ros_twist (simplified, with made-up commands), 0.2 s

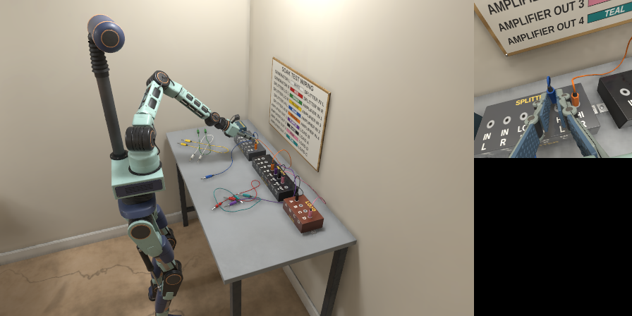R 652 299 118, 82 4 -57, 5 -100 0, 14. Base. Camera 41 -1360 1098, 25 80 -54, 95 -30 0

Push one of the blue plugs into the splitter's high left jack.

twist: {linear: {x: 0.001, y: 0.000, z: -0.040}, angular: {x: 0.00, y: 0.00, z: 0.00}}
gripper: {position: 0.000}
cmd_vel: {linear: {x: 0.000, y: 0.000}, angular: {z: 0.00}}
